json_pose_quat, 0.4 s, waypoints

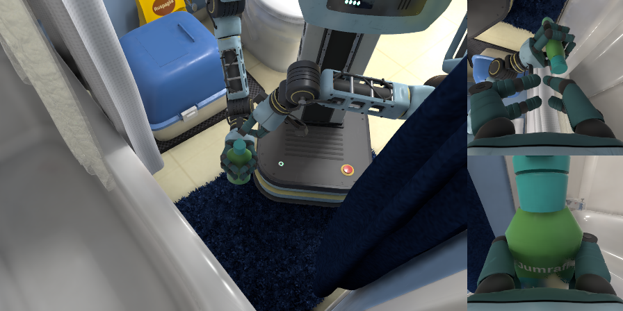R 355 -260 143, 100 7 1, 7 -100 0, 2, tips 19 -11 127, 19 7 125, -19 8 126, -19 -11 126. L 288 -235 263, -8 -43 -90, 91 -40 11, 1, tips 2 4 134, 19 -13 105, -19 -12 106, -19 12 106. Camera 792 -220 1007, -49 -6 -87, -11 99 0
{"right": {"position": [0.355, -0.260, 0.143], "rotation": [0.024, -0.703, -0.023, -0.711], "gripper": 0.002, "thumb": [0.019, -0.011, 0.127], "index": [0.019, 0.007, 0.125], "middle": [-0.019, 0.008, 0.126], "ring": [-0.019, -0.011, 0.126]}, "left": {"position": [0.288, -0.235, 0.263], "rotation": [0.165, 0.822, 0.524, -0.151], "gripper": 0.001, "thumb": [0.002, 0.004, 0.134], "index": [0.019, -0.013, 0.105], "middle": [-0.019, -0.012, 0.106], "ring": [-0.019, 0.012, 0.106]}}

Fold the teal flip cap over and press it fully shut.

{"right": {"position": [0.401, -0.366, 0.149], "rotation": [-0.081, -0.705, 0.083, -0.700], "gripper": 0.000, "thumb": [0.019, 0.000, 0.123], "index": [0.019, -0.011, 0.117], "middle": [-0.019, -0.010, 0.117], "ring": [-0.019, 0.010, 0.117]}, "left": {"position": [0.270, -0.191, 0.283], "rotation": [0.163, 0.822, 0.524, -0.151], "gripper": 0.000, "thumb": [0.002, 0.000, 0.133], "index": [0.019, -0.013, 0.106], "middle": [-0.019, -0.013, 0.106], "ring": [-0.019, 0.013, 0.106]}}
